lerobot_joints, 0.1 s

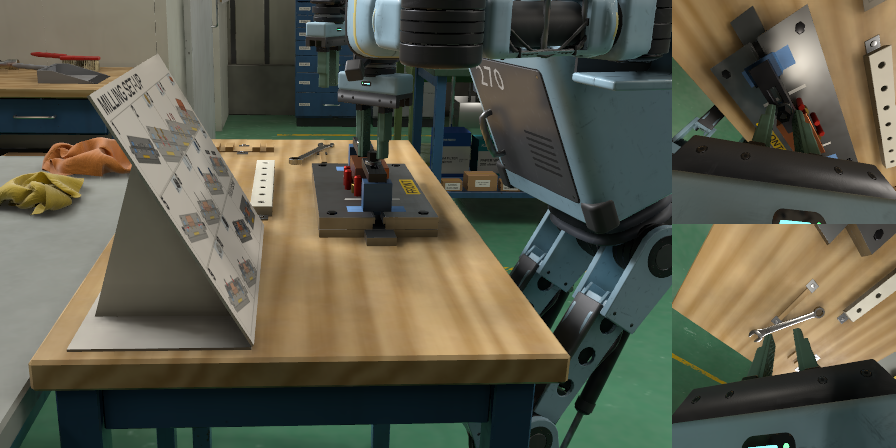R joints 108 97 -74 136 -82 96 84, 301 -415 165, 0 1 -100, 70 71 1, 27. L joints 114 21 -90 122 90 -90 137, 351 38 113, 0 1 -100, 60 -80 -1, 25. Torso joints 430. Base. Camera 757 1215 375, -27 -92 -30, -96 28 2
{"right_j1.pos": 108.0, "right_j2.pos": 97.1, "right_j3.pos": -73.6, "right_j4.pos": 135.5, "right_j5.pos": -81.6, "right_j6.pos": 96.1, "right_j7.pos": 83.6, "right_grip.pos": 25, "left_j1.pos": 114.1, "left_j2.pos": 21.0, "left_j3.pos": -90.4, "left_j4.pos": 121.6, "left_j5.pos": 89.8, "left_j6.pos": -90.2, "left_j7.pos": 137.3, "left_grip.pos": 23, "t1.pos": 429.7, "forward.pos": 0.0, "left.pos": 0.0, "turn_left.pos": 0.0}

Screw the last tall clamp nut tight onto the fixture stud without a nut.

{"right_j1.pos": 108.0, "right_j2.pos": 97.1, "right_j3.pos": -73.6, "right_j4.pos": 135.5, "right_j5.pos": -81.6, "right_j6.pos": 96.1, "right_j7.pos": 83.6, "right_grip.pos": 25, "left_j1.pos": 114.1, "left_j2.pos": 21.0, "left_j3.pos": -90.4, "left_j4.pos": 121.6, "left_j5.pos": 89.8, "left_j6.pos": -90.2, "left_j7.pos": 137.3, "left_grip.pos": 0, "t1.pos": 429.7, "forward.pos": 0.0, "left.pos": 0.0, "turn_left.pos": 0.0}
